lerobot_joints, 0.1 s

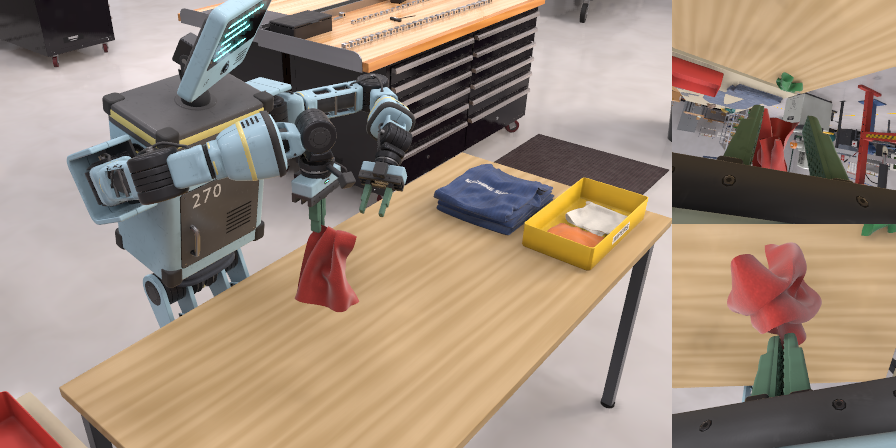R joints 125 17 -94 72 -68 100 47, 503 -85 414, -1 -1 -100, 17 -99 0, 3. L joints 103 76 -95 122 -59 40 139, 416 206 291, 26 -77 -58, 95 33 -1, 40. Torso joints 504. Base. Camera 1349 -973 1138, -57 64 -51, 75 66 -2
{"right_j1.pos": 125.3, "right_j2.pos": 16.7, "right_j3.pos": -94.4, "right_j4.pos": 72.2, "right_j5.pos": -68.1, "right_j6.pos": 100.3, "right_j7.pos": 46.7, "right_grip.pos": 3, "left_j1.pos": 102.6, "left_j2.pos": 75.7, "left_j3.pos": -94.8, "left_j4.pos": 121.9, "left_j5.pos": -58.6, "left_j6.pos": 39.8, "left_j7.pos": 139.1, "left_grip.pos": 36, "t1.pos": 504.0, "forward.pos": 0.0, "left.pos": 0.0, "turn_left.pos": 0.0}

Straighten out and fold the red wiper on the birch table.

{"right_j1.pos": 124.8, "right_j2.pos": 16.7, "right_j3.pos": -93.5, "right_j4.pos": 72.2, "right_j5.pos": -68.8, "right_j6.pos": 100.9, "right_j7.pos": 39.6, "right_grip.pos": 5, "left_j1.pos": 101.1, "left_j2.pos": 74.3, "left_j3.pos": -94.3, "left_j4.pos": 120.3, "left_j5.pos": -56.5, "left_j6.pos": 38.2, "left_j7.pos": 136.1, "left_grip.pos": 36, "t1.pos": 504.1, "forward.pos": 0.0, "left.pos": 0.1, "turn_left.pos": 0.0}
